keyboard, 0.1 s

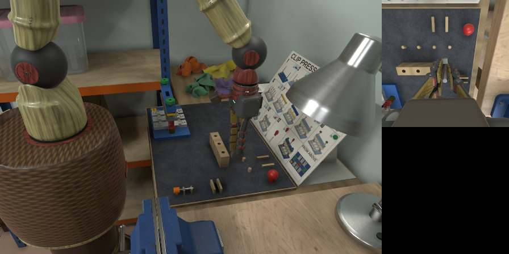R 139 488 642, 0 100 0, 23 0 -97, 11. Camera 551, 0 55 84, 100 0 0

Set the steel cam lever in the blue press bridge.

> a13 r10 w15 q6 x11
